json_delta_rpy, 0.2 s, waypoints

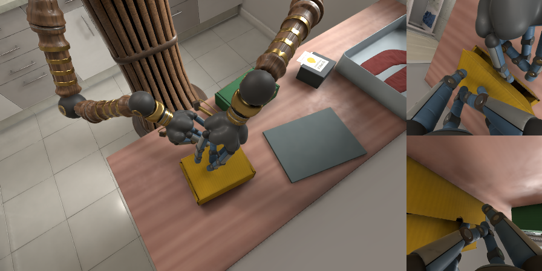R 632 43 851, 49 57 -66, -33 82 46, 0, tips 0 26 161, 32 5 190, -1 35 190, -32 3 189. L 714 7 941, 2 -52 -86, -99 11 -9, 0, tips 0 -28 160, 31 -5 189, -1 -36 190, -29 -7 189. Base. Camera 960 -72 1575, -44 14 -89, 43 90 -8

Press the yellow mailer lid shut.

{"right": {"position": {"x": 0.5, "y": 0.2, "z": -0.8}, "rotation": {"roll": 0.0, "pitch": 0.6, "yaw": 0.1}, "thumb": {"thumb_x": 0.0, "thumb_y": 0.2, "thumb_z": -0.1}, "index": {"index_x": -0.4, "index_y": 0.7, "index_z": 0.0}, "middle": {"middle_x": 0.0, "middle_y": -2.0, "middle_z": -0.5}, "ring": {"ring_x": 0.1, "ring_y": -0.2, "ring_z": 0.5}}, "left": {"position": {"x": -2.7, "y": -0.9, "z": -6.8}, "rotation": {"roll": -0.6, "pitch": 0.7, "yaw": 0.2}, "thumb": {"thumb_x": 0.0, "thumb_y": -0.7, "thumb_z": -1.0}, "index": {"index_x": 0.3, "index_y": 0.3, "index_z": 0.0}, "middle": {"middle_x": 0.0, "middle_y": 1.6, "middle_z": 0.3}, "ring": {"ring_x": -3.3, "ring_y": 6.0, "ring_z": 1.0}}, "base": {"forward": 0.4, "left": 0.3, "turn_left": 0.0}}
